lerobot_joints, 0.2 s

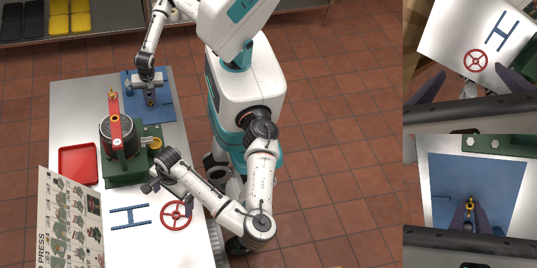R joints 88 66 -116 123 73 -67 -25, 344 -288 14, 0 0 -100, 100 -8 0, 21. L joints 104 74 -93 128 99 -96 -87, 340 300 205, 0 0 -100, 62 -79 0, 128. Torso joints 390. Base. Camera 387 879 1409, -13 -56 -82, -98 22 1
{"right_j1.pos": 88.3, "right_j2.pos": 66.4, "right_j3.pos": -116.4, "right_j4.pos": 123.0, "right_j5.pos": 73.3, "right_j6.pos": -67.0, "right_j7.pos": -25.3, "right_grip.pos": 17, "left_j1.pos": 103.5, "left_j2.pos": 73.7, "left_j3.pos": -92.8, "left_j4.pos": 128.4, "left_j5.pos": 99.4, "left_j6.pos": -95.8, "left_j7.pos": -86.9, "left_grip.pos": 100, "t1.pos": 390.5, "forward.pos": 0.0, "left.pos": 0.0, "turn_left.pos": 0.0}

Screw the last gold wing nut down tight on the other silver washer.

{"right_j1.pos": 88.3, "right_j2.pos": 66.2, "right_j3.pos": -116.4, "right_j4.pos": 123.0, "right_j5.pos": 73.4, "right_j6.pos": -67.1, "right_j7.pos": -25.4, "right_grip.pos": 10, "left_j1.pos": 103.5, "left_j2.pos": 73.7, "left_j3.pos": -92.8, "left_j4.pos": 128.4, "left_j5.pos": 99.4, "left_j6.pos": -95.8, "left_j7.pos": -87.0, "left_grip.pos": 100, "t1.pos": 390.5, "forward.pos": 0.0, "left.pos": 0.0, "turn_left.pos": 0.0}
